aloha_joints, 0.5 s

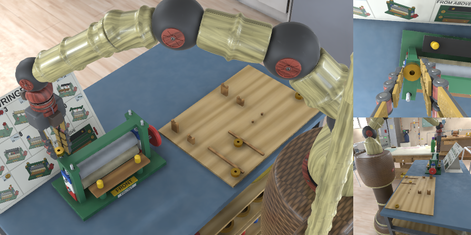R joints -33 46 23 54 0 57 -154, 669 408 1062, -1 -1 -100, 12 -99 1, 27. Torso joints 407. Base. Camera -245 782 2110, 52 -47 -71, -70 -71 -4
[-0.570, 0.797, 0.407, 0.943, -0.008, 0.999, -2.686, 0.21, 0.407, 0.000, 0.000, 0.000]

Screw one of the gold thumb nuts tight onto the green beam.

[-0.572, 0.803, 0.411, 0.944, -0.008, 0.986, -2.684, 0.15, 0.407, 0.000, 0.000, 0.000]
